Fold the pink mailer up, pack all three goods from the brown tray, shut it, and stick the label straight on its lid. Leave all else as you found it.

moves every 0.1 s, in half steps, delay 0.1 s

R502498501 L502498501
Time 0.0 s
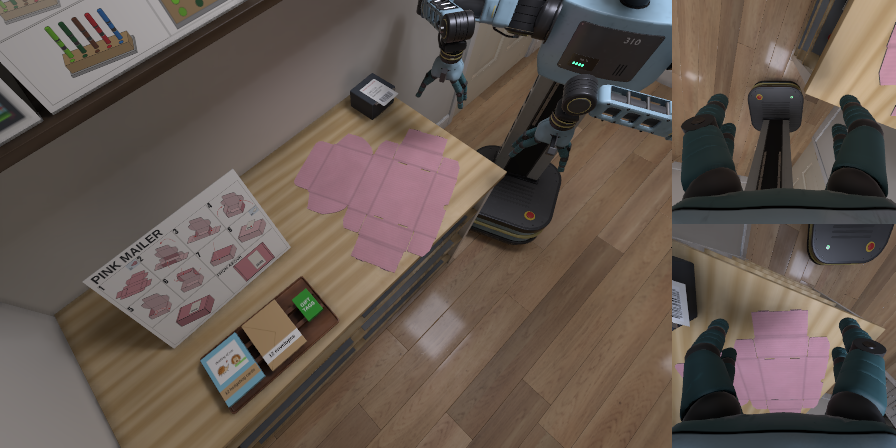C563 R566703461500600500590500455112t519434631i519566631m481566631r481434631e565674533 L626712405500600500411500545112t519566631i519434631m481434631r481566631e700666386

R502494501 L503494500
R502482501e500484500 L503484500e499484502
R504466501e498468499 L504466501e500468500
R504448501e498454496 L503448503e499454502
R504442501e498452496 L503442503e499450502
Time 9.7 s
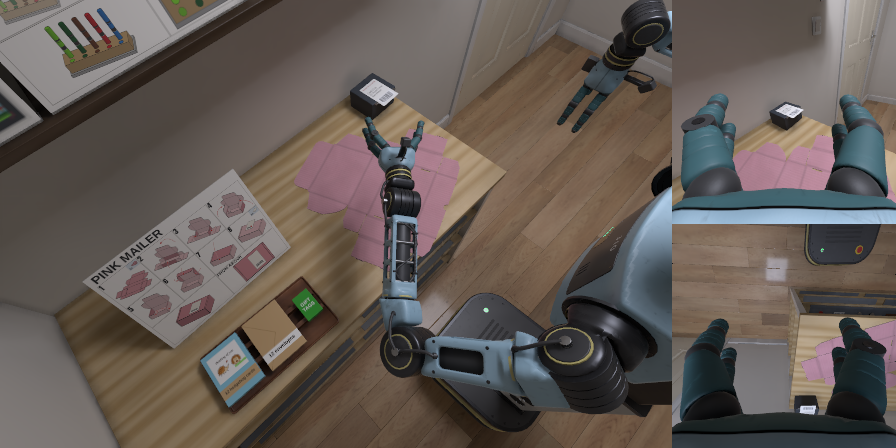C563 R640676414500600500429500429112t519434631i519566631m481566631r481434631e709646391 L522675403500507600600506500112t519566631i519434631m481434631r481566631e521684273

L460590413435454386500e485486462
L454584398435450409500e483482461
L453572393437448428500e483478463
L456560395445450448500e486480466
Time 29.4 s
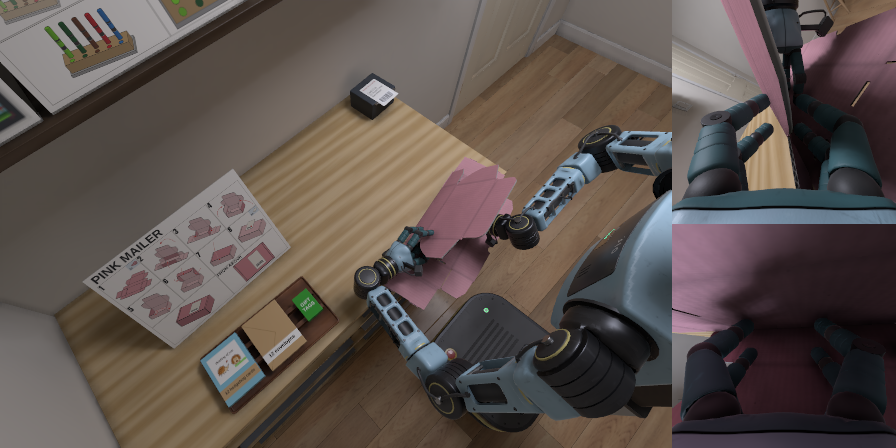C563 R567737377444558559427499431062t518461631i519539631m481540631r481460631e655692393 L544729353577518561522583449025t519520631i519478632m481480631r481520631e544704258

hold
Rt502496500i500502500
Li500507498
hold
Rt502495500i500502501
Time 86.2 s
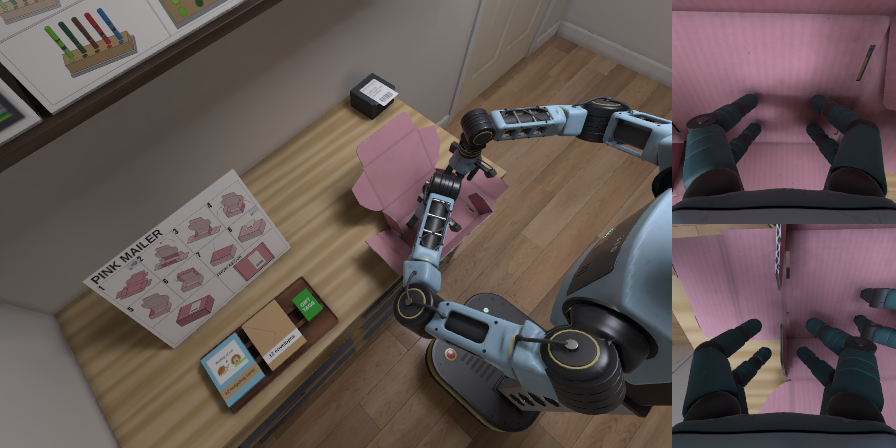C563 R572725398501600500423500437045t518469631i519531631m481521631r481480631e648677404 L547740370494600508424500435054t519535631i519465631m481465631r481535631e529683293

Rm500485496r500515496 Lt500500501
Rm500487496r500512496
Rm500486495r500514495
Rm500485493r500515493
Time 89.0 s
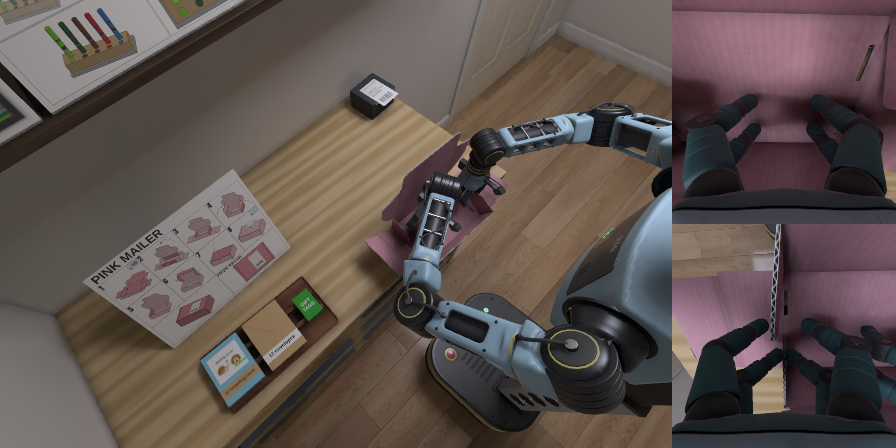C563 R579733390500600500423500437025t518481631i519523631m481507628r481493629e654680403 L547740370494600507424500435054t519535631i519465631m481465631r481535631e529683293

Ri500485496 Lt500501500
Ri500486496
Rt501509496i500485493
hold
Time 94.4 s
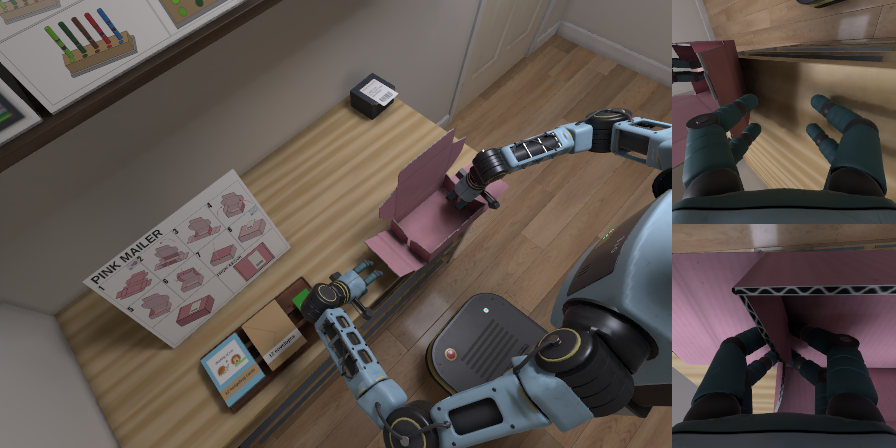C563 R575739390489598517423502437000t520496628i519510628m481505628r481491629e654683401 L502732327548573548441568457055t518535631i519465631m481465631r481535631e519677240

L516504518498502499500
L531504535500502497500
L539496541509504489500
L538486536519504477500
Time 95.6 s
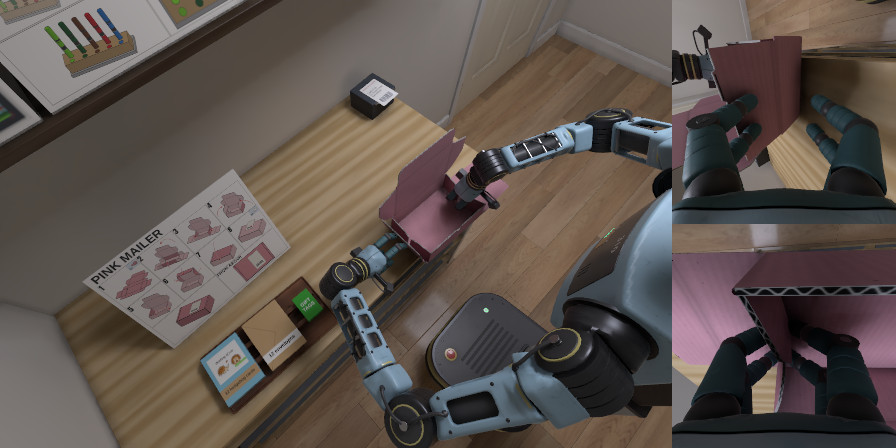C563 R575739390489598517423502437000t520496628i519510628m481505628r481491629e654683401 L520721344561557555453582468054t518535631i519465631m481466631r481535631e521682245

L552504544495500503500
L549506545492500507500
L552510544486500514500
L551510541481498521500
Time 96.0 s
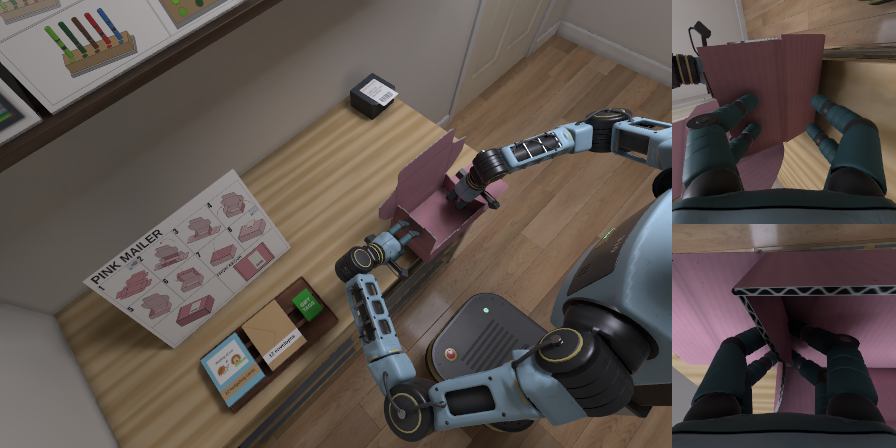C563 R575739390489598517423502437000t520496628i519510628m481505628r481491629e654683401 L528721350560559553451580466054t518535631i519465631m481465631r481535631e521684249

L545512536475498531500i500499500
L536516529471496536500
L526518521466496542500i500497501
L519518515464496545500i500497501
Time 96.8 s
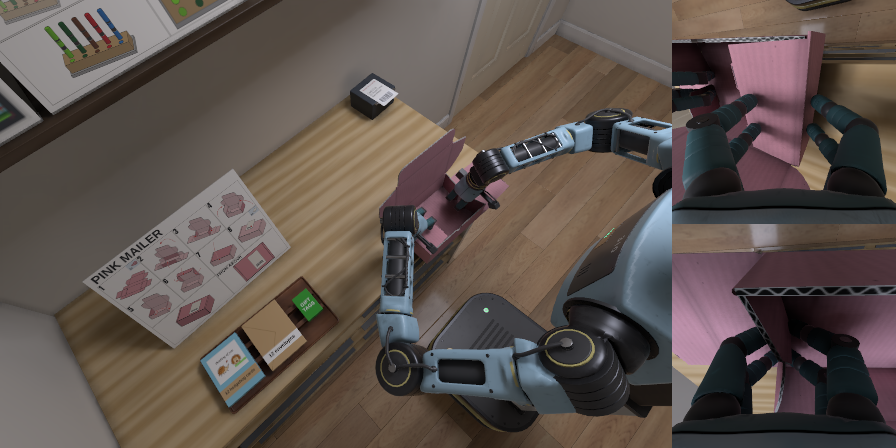C563 R575739390489598517423502437000t520496628i519510628m481505628r481491629e654683401 L537727358529591530428541444055t518535631i519464631m481465631r481535631e518681266

L500506500
hold
hold
hold
L500510500490498512500t500495500i500505500m500505500r500495500
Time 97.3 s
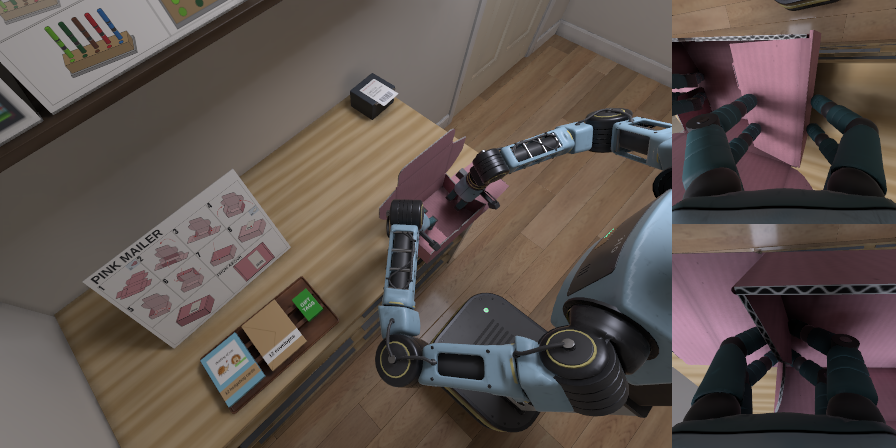C563 R575739390489598517423502437000t520496628i519510628m481505628r481491629e654683401 L538728358523594524426533441055t518535631i519464631m481465631r481535631e518681269

L500518500480498525500
L500522500474498533500t500495500m500505500r500495500
L500524500472498534500t500501500i500499500m500501500r500501500
L498524499476498530500t500494499i500508499m500508499r500491499
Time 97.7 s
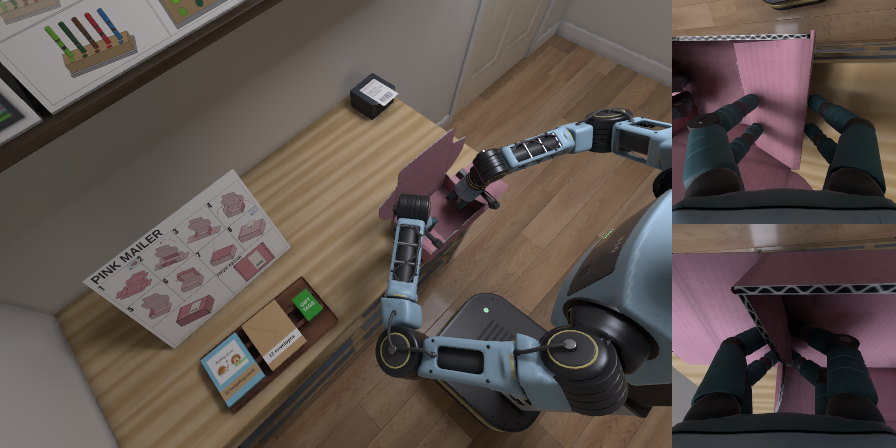C563 R575739390489598517423502437000t520497628i519510628m481505628r481491629e654683401 L538730358513598517424520439049t518531631i519467631m481468631r481532631e519680274

L494524498480498525500t500493499i500509499m500509499r500490498
R500514497502502501500 L494522495
R498512499498500499500 L492520494492500509500t500496499i500507499m500507499r500493498
R498508499495500496500 L492518494t500497499i500507499m500506499r500493499
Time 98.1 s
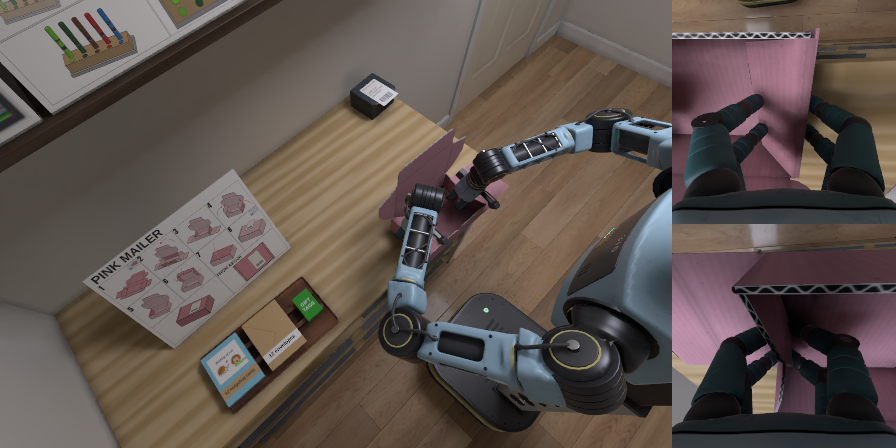C563 R575739390489598517423502437000t520497628i519510628m481505628r481491629e654683401 L537733358499600506423503437039t518527631i519472630m481473630r481527631e520680281

R498506499494500495500 L492514494t500493499i500510498m500510498r500490498
R500504500492502494500 L492512494t500493499i500510498m500509498r500490498
R500500500493502492500 L493508492t500493499i500510498m500510498r500489498
R500498500493500492500 L493506492t500493498i500511497m500511497r500488497
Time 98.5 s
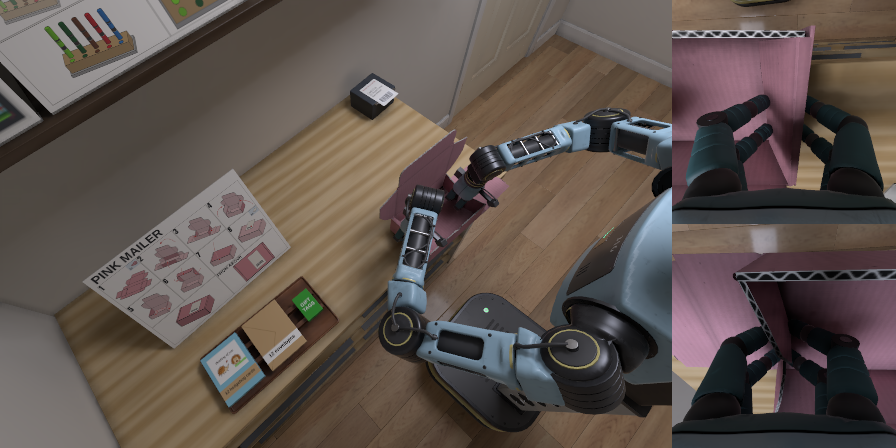C563 R575740390492599513423502437000t520496629i519510628m481505628r481491629e653683401 L536735357496600504423499437027t518521630i519478630m481480630r481521629e520680280

R498496499492500494500 L493504492t500493499i500511497m500512497r500488497
Lt500493498i500511497m500511496r500487496
L498500496t500493498i500510497m500511496r500487496
L500502497t500492498i500509497m500511496r500487496
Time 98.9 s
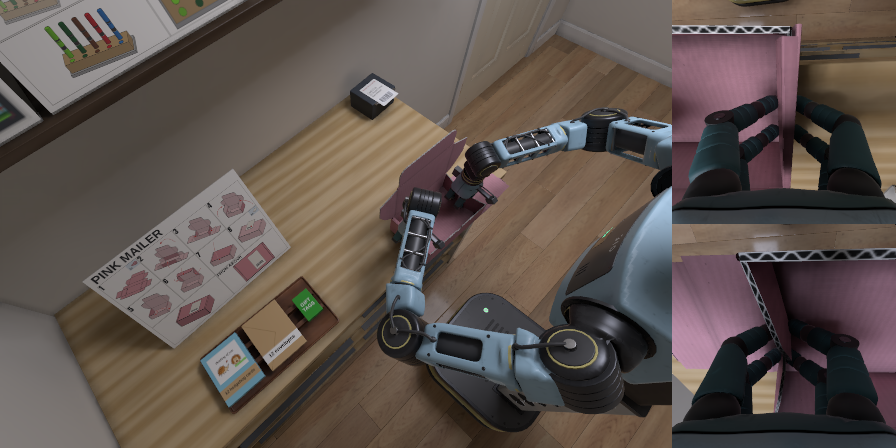C563 R575739390497600508423503437000t520496629i519510628m481505628r481491629e651683401 L534736356496600504423499437009t518513628i519488628m481489628r481513628e520680279

L501502498t500492498i500509497m500511496r500486495
Li500510496m500512495r500485494
Lt500492497i500512495m500513494r500484493
L503504500i500513494m500515493r500483492
Lt500491496i500514493m500516492
Lt500490496i500515493m500517492r500481491
Lt500489495i500516492m500518491r500480490
Li500517491m500518490r500479489
Lt500488494i500518491m500519489r500478488
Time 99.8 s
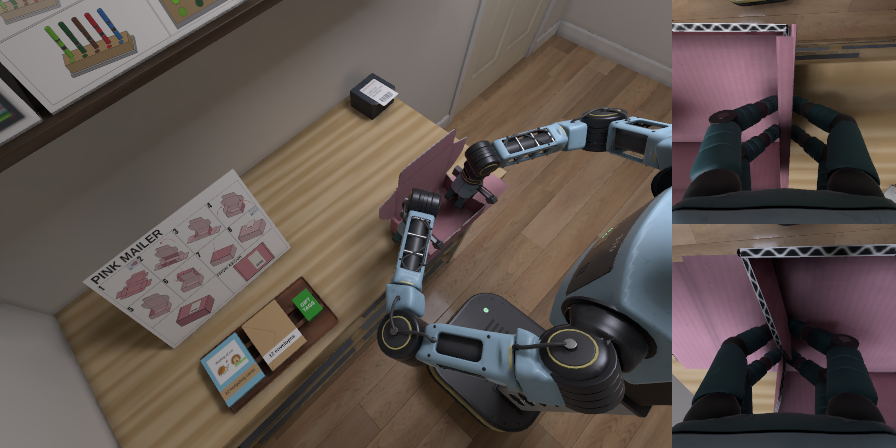C563 R575739390497600508423503437000t520496629i519510628m481505628r481491629e651682401 L534736356496600504423499437004t518510628i519491628m481491628r481511628e520680279

Lt500487493i500519490m500520488r500477487
Lt500486493i500520489m500521487r500476486
Lm500522487r500475486
Lt500485493i500522488m500523487r500474485
L501500498500500500500t500485492i500523487m500524485r500473484
Lt500484492i500523486m500525485r500472483
Lt500483491i500524485m500526484r500471482
Li500525484m500527482r500470481
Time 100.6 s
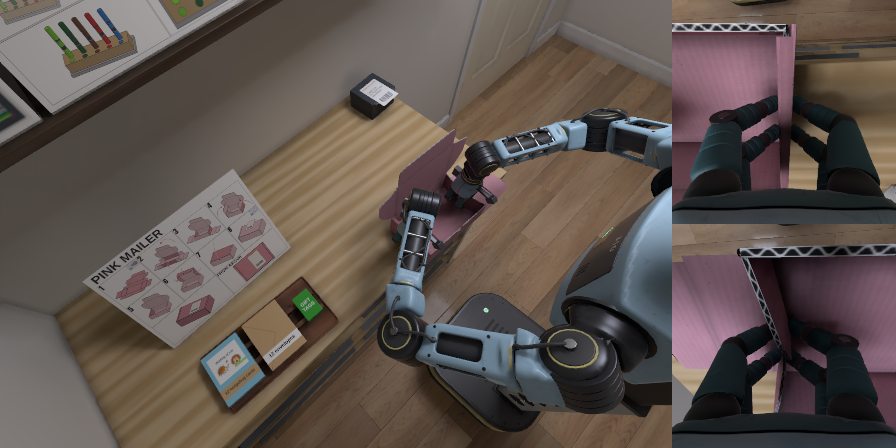C563 R575739390497600508423503437000t520496629i519510628m481505628r481491629e651683401 L534736356496600504423499437003t518510628i519491628m481491628r481510628e520680279

L501500498t500482490i500526483m500528481r500470480
Lt500481490i500527483m500529481r500469479
Lt500481489i500528482m500530480r500468478
Lt500480489i500529481m500530479r500467477
Lt500480488i500530479m500531477r500467476
Lt500483491i500525485m500526483r500471482
Lt500486493i500520489m500522487r500476486
L503506500499500502500t500489495i500517491m500519489r500479488
L503510500496500502500t500490496i500515493m500517491r500481490
L506514499t500491496i500513493m500515492r500482491
L504518501495500503500t500492496i500512494m500514493r500483492
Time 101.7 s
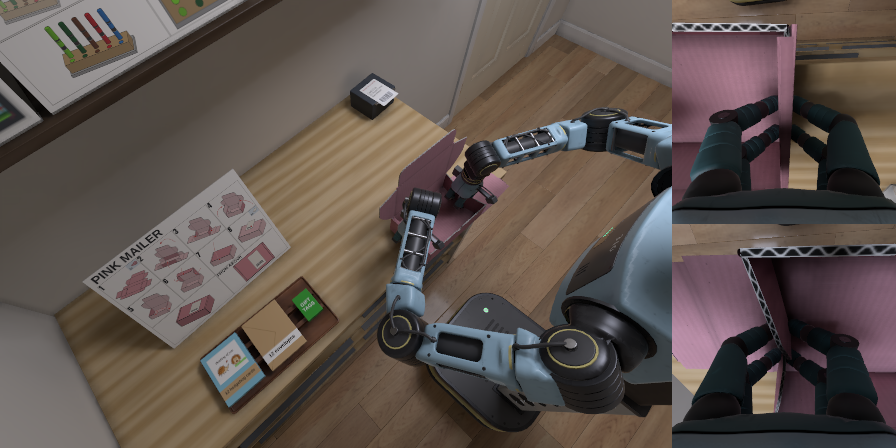C563 R575739390497600508423503437000t520496629i519510628m481505628r481491629e651682401 L534736356495600503423499436004t518510628i519491628m481491628r481510628e520680279

L504522501t500492497i500511495m500513494r500484492
L503524500496500505500i500512494r500484493
Lt500489496i500515493m500516492r500481491
Lt500488494i500517491m500518490r500479489
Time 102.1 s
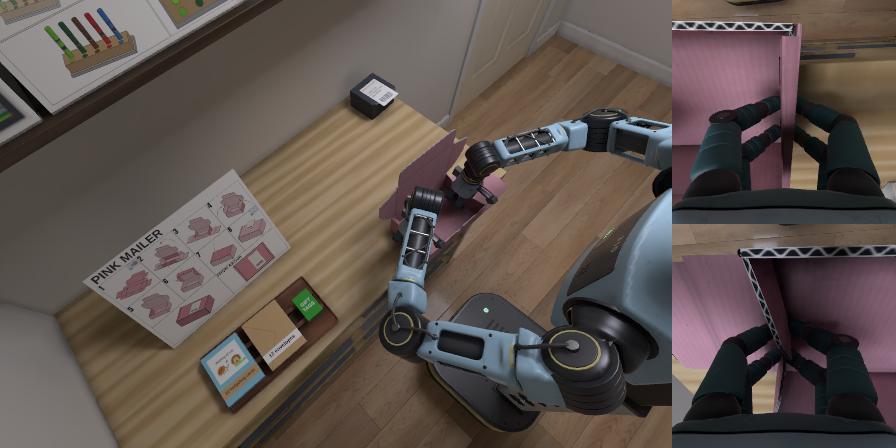C563 R575739390497600508423502437000t520496629i519510628m481505628r481491629e651682401 L534737356493600502423496436004t518511628i519491627m481491627r481511628e521680281

Lr500478489
Li500517491m500518490
Lt500486494i500519490m500520489r500476488
Ri500485493m500489494r500515492 Li500520489m500521488r500475487
Rt500505498i500493497m500495498r500507497 L503516497500500497500t500493497i500510495m500511495r500488494
Rt500499500i500501500m500501500r500499500 L503510497501500496500t500499500i500501500m500501500r500499500
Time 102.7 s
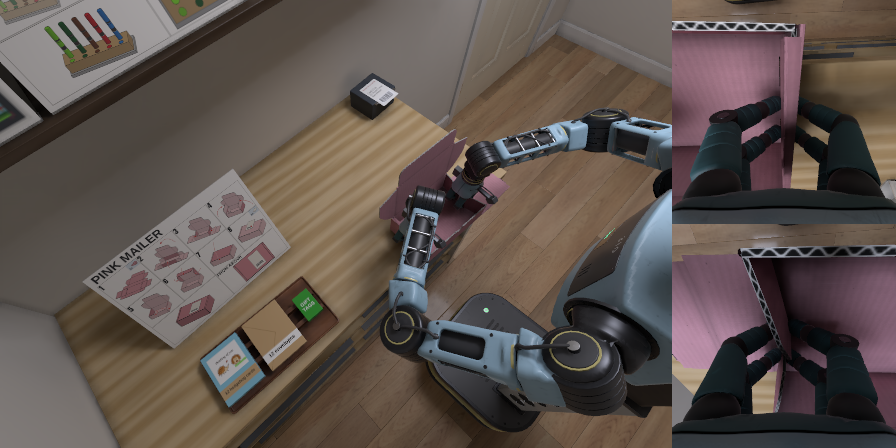C563 R575739390497600508423502437000t520496629i519510628m481505628r481491629e651683401 L534737356492600501423495436003t518511628i519492627m481492627r481511628e521680281

Rt500498500i500502500m500502500r500498500 L501502498503500493500t500499500r500499500
Rt500496500i500504500m500504500r500496500 L501494498503500493500t500499500i500501500m500501500
Rt500484500i500513501m500514501r500488500 L500488500513500500500
Rt499480501i500518502m500518502r500483501 L497488503526500516500
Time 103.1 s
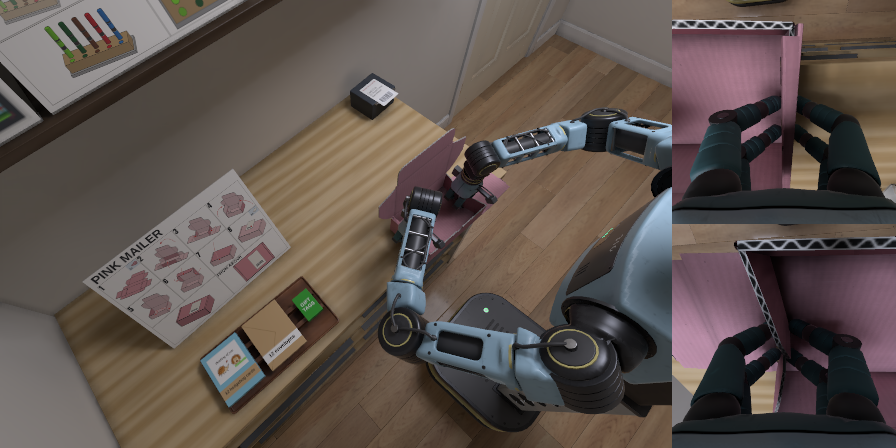C563 R574739390497600508423502437005t520492630i519513629m481508628r481488630e651683401 L534736356495600503423498437006t518513628i519491627m481491628r481513629e520680280

Rt499485501i500512502m500514502r500486501 L495490503539500529500t500497499
Ri500504502r500494501 L496494505544500535500r500496499
R502502501499500494500m500504501 L495494506547500538500t500496499i500503499m500504498
R501506508497500487500i500499500 L494496508547500538500t500496498i500503498r500496498
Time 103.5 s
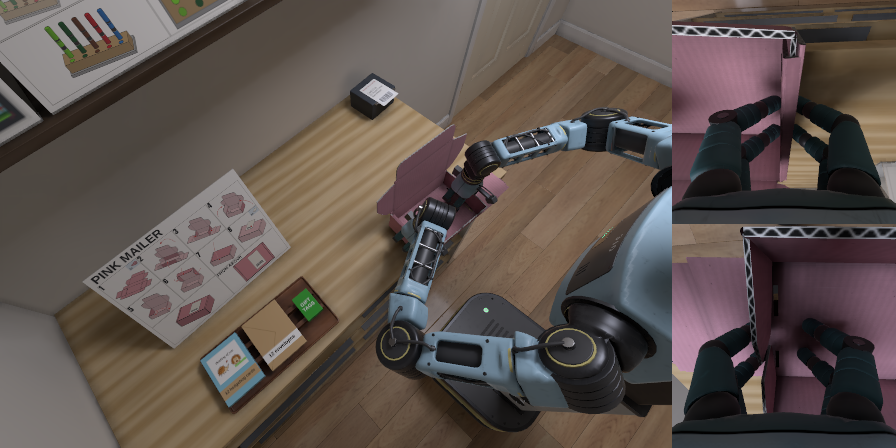C563 R575739390497600508423502437035t519475631i519526631m481523630r481474631e651683401 L533735357480595523423499436006t518513628i519490628m481489628r481512629e519681274

R501508514495500481500i500499500 L494496508547500538500m500505497
R502510517495502478500 L495498506547500538500t500496498i500504498m500506497
R503512515497502482500 L495498506547500538500i500505498m500508496
R504516511i500497500 L493498505547500538500m500509496
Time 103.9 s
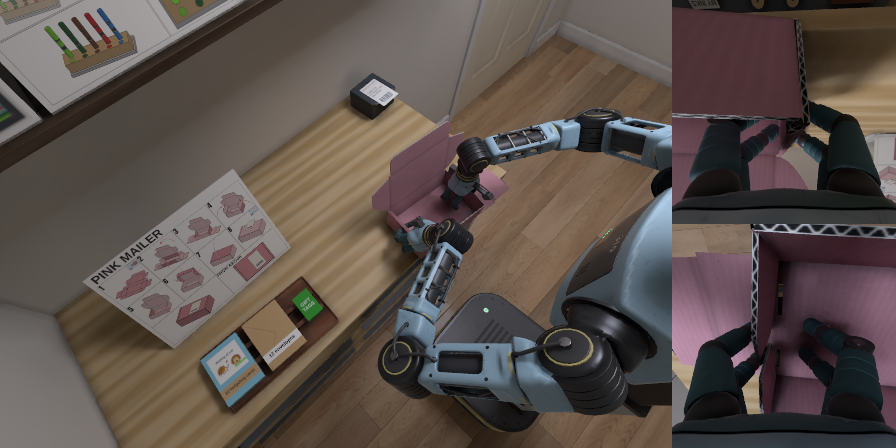C563 R575739392507600504423508437036t519475631i519527631m481525631r481474631e647682400 L531734359462580546423500436006t518512628i519490627m481488629r481510628e520683266

R505520507501500493500 L496498505537500530500t500496499i500506498m500510496
R505524504 L497500503523500519500m500511495
R505526504i500497500m500500502
L496500502i500507497m500512494
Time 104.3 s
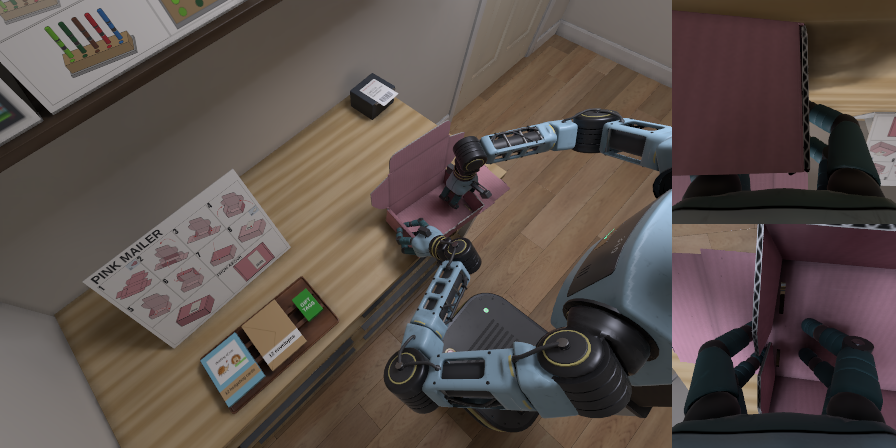C563 R574740392509600504423509436035t519475631i519526630m481524629r481474631e645682400 L531733360451563560423500437005t519512628i519490627m481488629r481510628e522687261

Lt500495498m500513493
Ri500499501
Rm500503503 Li500507497m500514493
Rm500504504 Li500508497m500514492
Ri500500502 Lt500498501i500504500m500509497r500497500
L496502502t500488495i500519491m500523488r500480490
Rm500505504 Lt500477487i500533477m500536475r500466476
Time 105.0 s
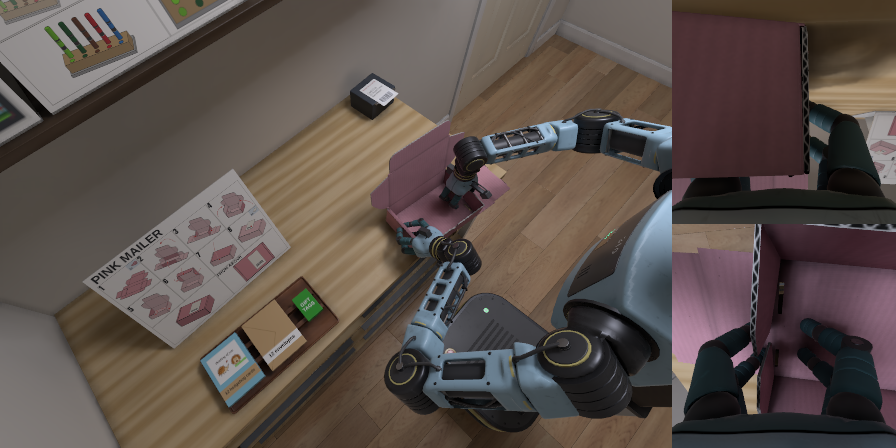C563 R574740392508600504423508436034t519475631i519525631m481523630r481474631e645682400 L531733360451562561422500437005t519512628i519491627m481489628r481511628e522687261

L495504503t500475484i500536472m500539470r500464472
Rm500506504 L496506502t500476485i500534474m500537471r500466474
Ri500501501 L496508502t500477486i500533475m500536472r500467475
Rm500507503 Lt500478487m500536473
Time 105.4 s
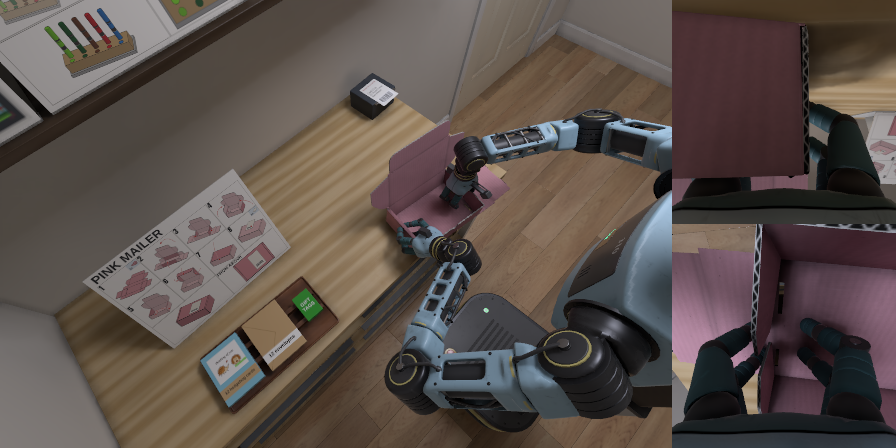C563 R574739392507600504423508436034t519475631i519525631m481523631r481474631e645682400 L531733360451562561423501437002t519511628i519492627m481490629r481508628e522687261

Rm500507503 L496512502i500532476r500467476
L496514502
Rm500508503 L496518502
Ri500501500 L496522502
L496524502
Rm500508503 L496526502
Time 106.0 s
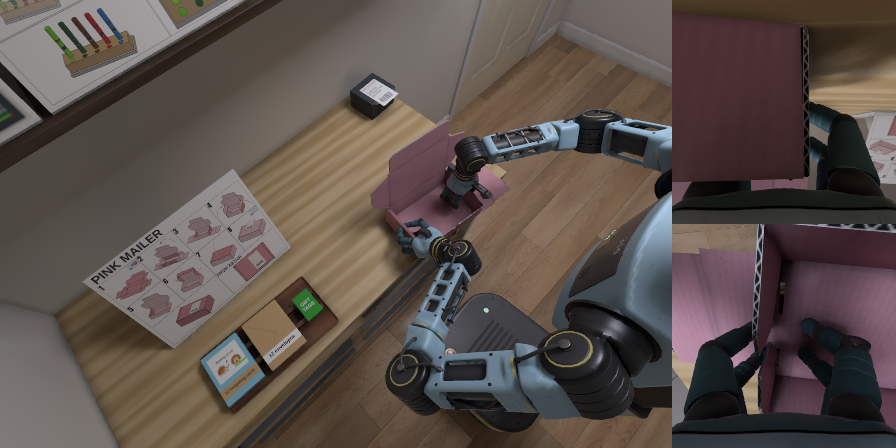C563 R574739392507600504423508436034t519475631i519525631m481524631r481474631e645682400 L531734360451562561423501437002t518511628i519492627m481490629r481508628e522687261

Rm500508503
hold
Rm500509503
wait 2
L495528503
Rm500509503 L495530503
L496532502496500499500
Rm500509503 L496534502i500532476r500467475
hold
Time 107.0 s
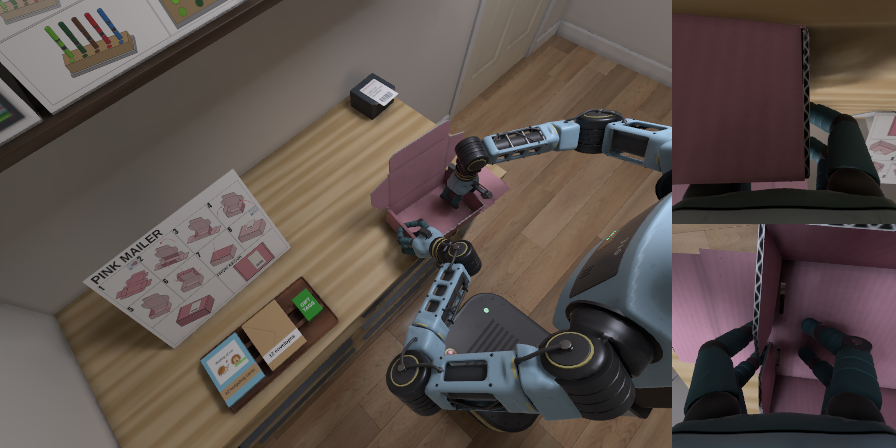C563 R574739392507600504423508437035t519475631i519526631m481525631r481474631e646682400 L531734360451561562423501437002t518511628i519492627m481490628r481508628e522687261

Rm500510503
Lt500477486i500533475m500536472r500466474
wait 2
L495532503t501481490i500528482m500531479r500471481
Ri500499500 L495530503t501487494i500521488m500524486r500478487
Lt501492497i500513494m500517492r500485493
Ri500499499 Lt500494498i500509496m500513494r500489495
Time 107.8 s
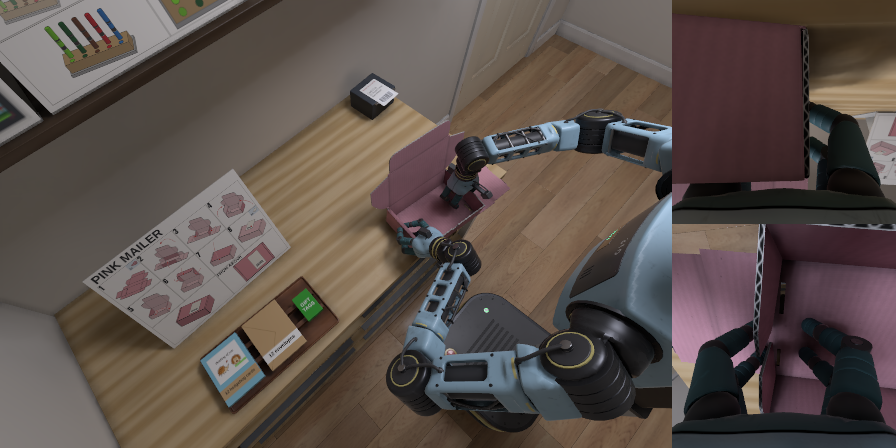C563 R574739392507600504423508437035t519475631i519526631m481525631r481474631e646682400 L531734360451562561422501437003t518511628i519492627m481490628r481509628e522687261

Lt500496499i500506498m500510496r500492497
Rm500510503 Lt500497500i500504499m500508497r500494498
Lt501498500i500503500m500506498r500495499
Ri500500501 Lt501498500i500502500m500505499r500496499
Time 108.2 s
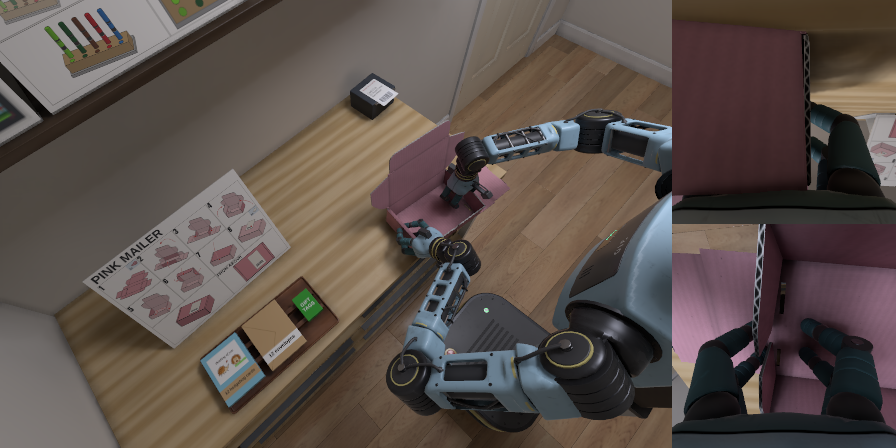C563 R574739392507600505423508437034t519475631i519525630m481525631r481474631e646682400 L531735360451563561422501437005t518513629i519491628m481490629r481510628e522687261

L494520501t500498500i500501500m500504499r500497499
Lt500499500
Rm500511503 Li500501500m500503499r500497499
Li500501500
Ri500501500 Lr500498500
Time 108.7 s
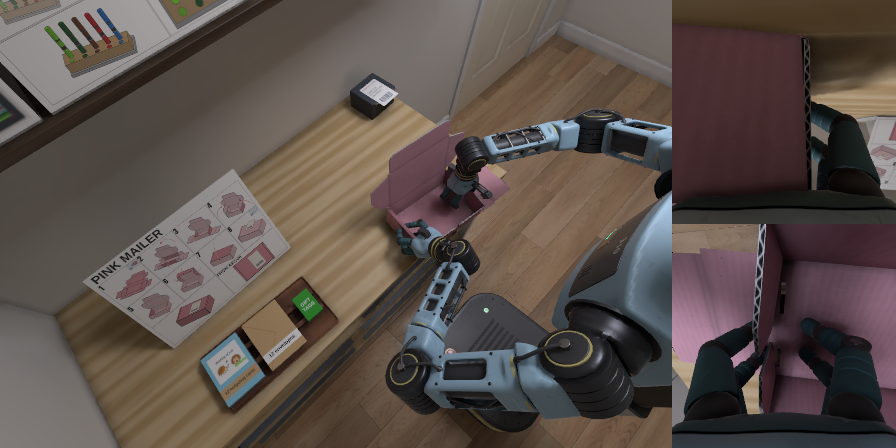C563 R574739392507600504423508437034t519475631i519525631m481525631r481474631e646682400 L531735360452564560422501437007t518513630i519490628m481489629r481511629e522687261

Li500501500
Lt500499500m500503499
Lr500498499
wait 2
R506506505
R508482506499502494500
R509448505499506502500
R507414503498510512500m500506502 Li500500499
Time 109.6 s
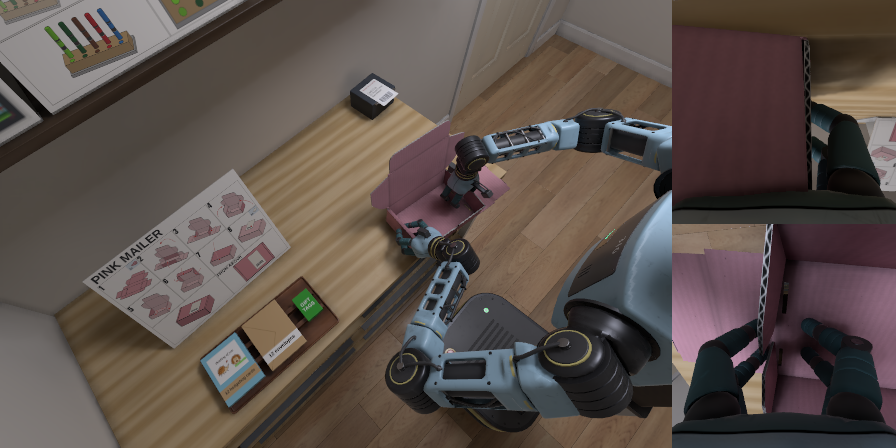C563 R575739392508600504423509437035t519475631i519526631m481527631r481474631e646682400 L531736360452565560422501437007t518513630i519490629m481489629r481511629e522687261

R508394499498512522500m500495499
R503394497497514526500m500491498
R463420483496508527500m500491497 Li500501500
R416448463496504527500
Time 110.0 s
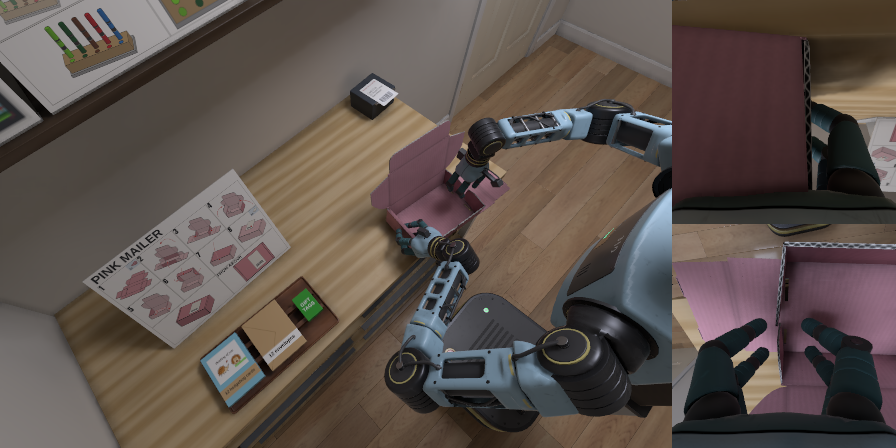C563 R576723393498600503419500441035t519475631i519526631m481531633r481474631e652678404 L531736360453565560422501437008t518513630i519490628m481489629r481511629e522687261

R379472449495498529500
R367480442496498530500
R364484439496496530500
R364482439496496533500
